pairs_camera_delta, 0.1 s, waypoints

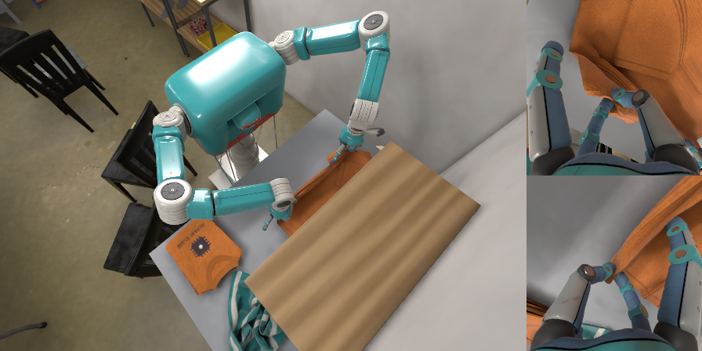R 62 143 918, 6 43 90, 66 66 -36, 0, tips 0 -6 124, 75 0 121, 0 7 123, -76 0 121. L 317 -102 953, 6 42 90, 67 65 -35, 0, tips 0 5 123, 76 0 122, 0 -9 123, -75 0 122. Base. Camera 949, -7 -42 -90

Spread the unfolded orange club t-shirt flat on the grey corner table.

R: position x=+2 y=+1 z=-1 rotation rx=+0.2 ry=-0.3 rz=-0.2 grip=+1 thumb thumb_x=+0 thumb_y=+30 thumb_z=-26 index index_x=+0 index_y=+0 index_z=+0 middle middle_x=+0 middle_y=-38 middle_z=-38 ring ring_x=+0 ring_y=+0 ring_z=+0 | L: position x=+3 y=+4 z=-3 rotation rx=+0.0 ry=+0.5 rz=+0.2 thumb thumb_x=+0 thumb_y=-28 thumb_z=-24 index index_x=+0 index_y=+0 index_z=+0 middle middle_x=+0 middle_y=+39 middle_z=-38 ring ring_x=+0 ring_y=+0 ring_z=+0 | base forward=+0 left=+0 turn_left=+0.0
